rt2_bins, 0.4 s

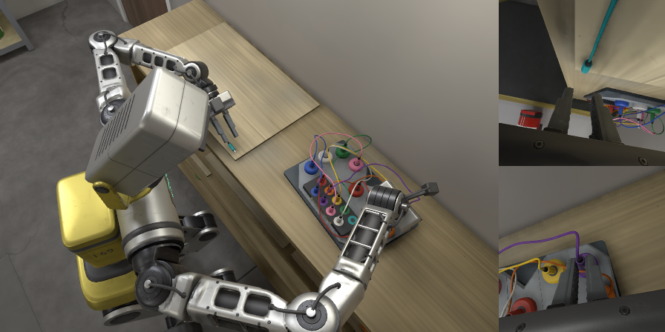R 644 -218 91, 60 8 -79, 13 -99 -1, 11. L 313 171 62, 19 -81 -56, 97 23 0, 24. Base. Camera 157 -435 928, 17 48 -86, 94 -35 -1

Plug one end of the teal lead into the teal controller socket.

0 129 128 124 128 128 128 255 128 128 125 128 128 128 200 128 128 128
